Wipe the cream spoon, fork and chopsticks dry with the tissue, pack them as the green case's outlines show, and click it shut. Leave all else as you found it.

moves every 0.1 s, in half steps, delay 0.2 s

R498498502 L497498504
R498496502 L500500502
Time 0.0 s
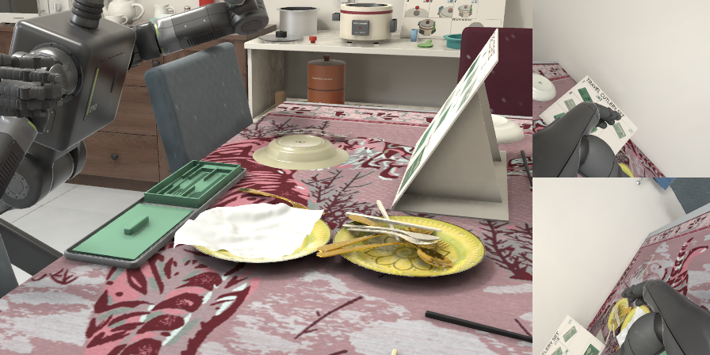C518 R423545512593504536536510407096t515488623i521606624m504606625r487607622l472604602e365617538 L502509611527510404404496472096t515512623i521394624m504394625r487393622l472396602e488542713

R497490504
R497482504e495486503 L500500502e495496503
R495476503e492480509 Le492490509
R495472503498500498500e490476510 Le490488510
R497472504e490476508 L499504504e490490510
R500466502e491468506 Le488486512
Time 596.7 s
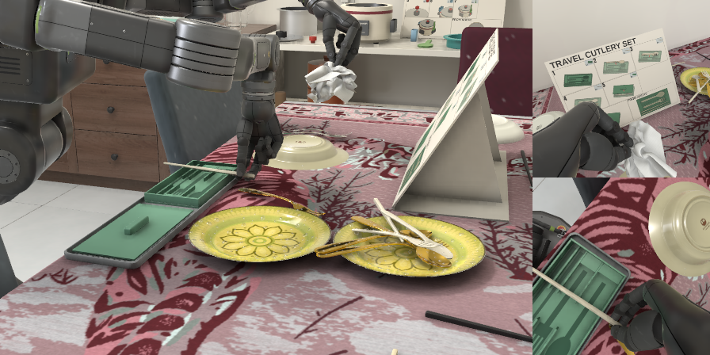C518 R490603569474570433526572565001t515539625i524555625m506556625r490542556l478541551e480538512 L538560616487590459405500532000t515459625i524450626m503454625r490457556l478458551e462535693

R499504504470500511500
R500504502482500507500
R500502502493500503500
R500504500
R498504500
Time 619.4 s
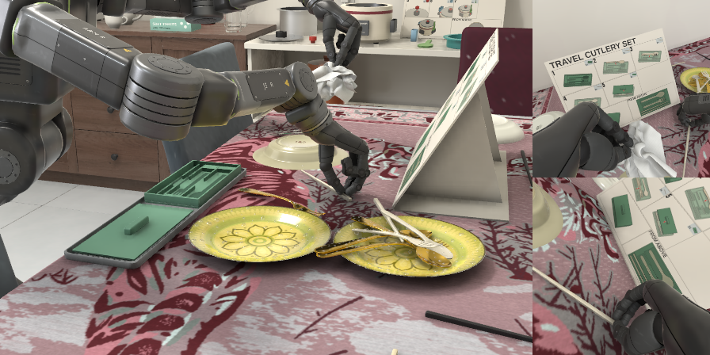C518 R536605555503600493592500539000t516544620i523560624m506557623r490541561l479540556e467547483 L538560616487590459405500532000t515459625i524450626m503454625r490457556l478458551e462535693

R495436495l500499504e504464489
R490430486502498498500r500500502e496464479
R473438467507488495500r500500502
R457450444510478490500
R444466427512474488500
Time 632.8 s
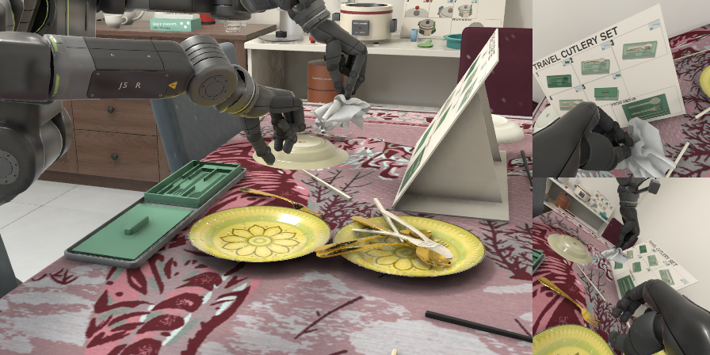C518 R506576515522594526559466573018t515530625i523563625m506564625r490540566l479539559e416529445 L538566586496597476400497506000t515458625i525449626m503454625r490457556l478458551e478531669

L499476608480528500500
L499476608480526500500
L500476600482524501500
L499484563488516500500e469496535
Le490496512
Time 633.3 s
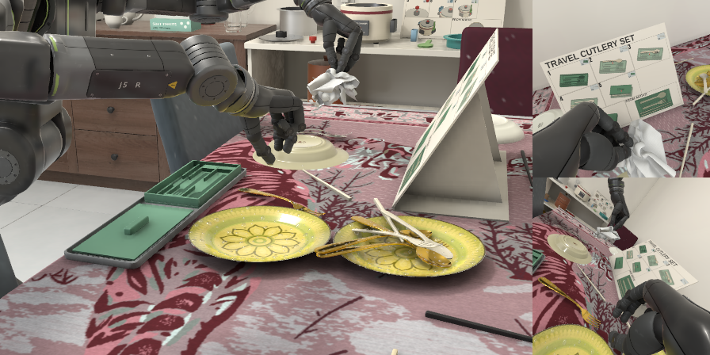C518 R505576515522594526559466573018t515530625i523563625m506564625r490540566l479539559e416529445 L538560613488591461404500529000t515458625i525449626m503454625r490457556l478458551e464534691

L498498502500502500500
hold
hold
hold
hold
hold
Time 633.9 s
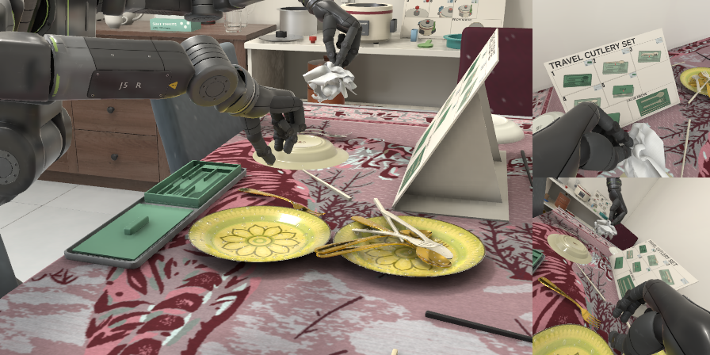C518 R505576515522594526559466573018t515530625i523563625m506564625r490540566l479539559e416529445 L538560616487591460405501533000t515458625i525449626m503454625r490457556l478458551e462534693

hold
hold
hold
hold
hold
hold
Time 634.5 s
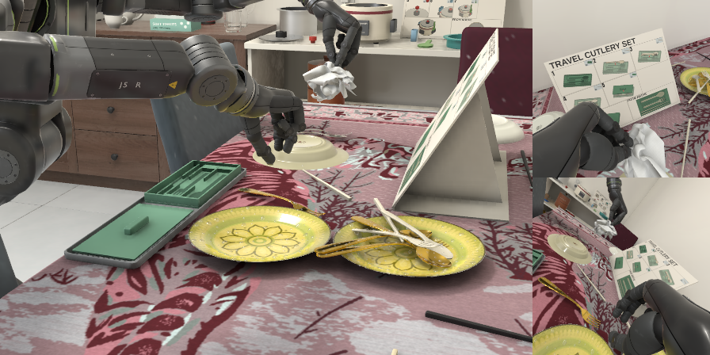C518 R505576515522594526559466573018t515530625i523563625m506564625r490540566l479539559e416529445 L538560616487591460405500532000t515458625i525449626m503454625r490457556l478458551e462534693

hold
hold
hold
hold
hold
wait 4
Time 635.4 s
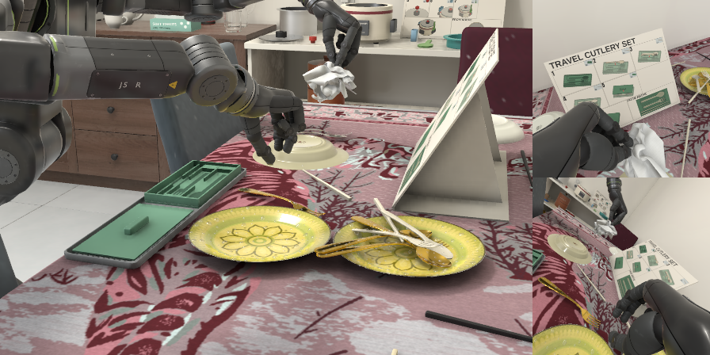C518 R505576515522594526559466573018t515530625i523563625m506564625r490540566l479539559e416529445 L538560616487591460405500532000t515458625i525449626m503454625r490457556l478458551e462534693

hold
hold
hold
hold
hold
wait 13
